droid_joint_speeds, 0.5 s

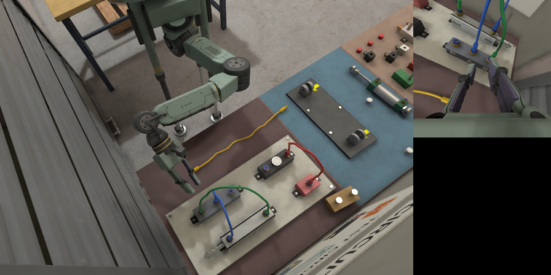R joints -25 103 77 99 126 102 -108, 847 -155 116, 72 26 -64, 54 -80 28, 27. Torso joints 543. Base. Camera 1121 -121 960, -44 7 -90, 33 94 -9

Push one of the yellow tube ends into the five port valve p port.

[-0.03, 0.13, -0.03, -0.16, -0.56, 0.08, -0.50, 0.78, 0.001, 0.000, 0.000, 0.000]
